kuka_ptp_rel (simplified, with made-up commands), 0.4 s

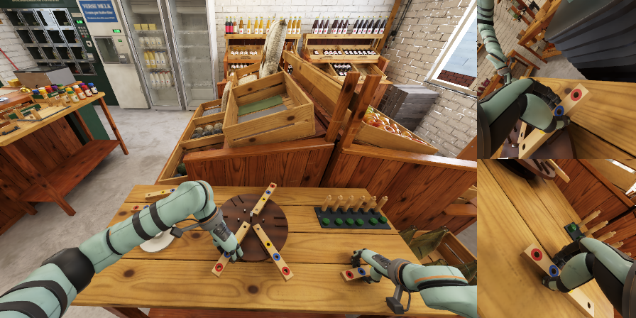R joints 2 90 -36 127 36 -38 70, 345 -356 835, 0 0 -100, 98 22 0, 23, tips 13 21 104, 17 56 105, 4 57 105. L joints 47 33 -45 106 117 -102 -24, 360 34 899, 2 -1 -100, 53 85 0, 18, tips 13 -23 104, 18 -54 105, 3 -55 105. Torso joints 271. Base. Head 1 32. Camera 133 0 1412, 79 1 -61, 1 -100 0

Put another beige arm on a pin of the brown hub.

R: PTP_REL {A1 0.06, A2 -0.19, A3 -0.09, A4 -0.13, A5 -0.03, A6 -0.02, A7 -0.10}
R: GRIP(7.1)
R: SET_thumb({thumb_x 0.4, thumb_y 3.8, thumb_z -1.7})
R: SET_index({index_x 0.1, index_y -2.9, index_z -1.5})
R: SET_middle({middle_x 0.0, middle_y -0.8, middle_z 0.1})
L: PTP_REL {A1 -0.65, A2 -0.28, A3 -0.14, A4 -0.49, A5 -0.74, A6 0.26, A7 -0.85}
L: GRIP(3.3)
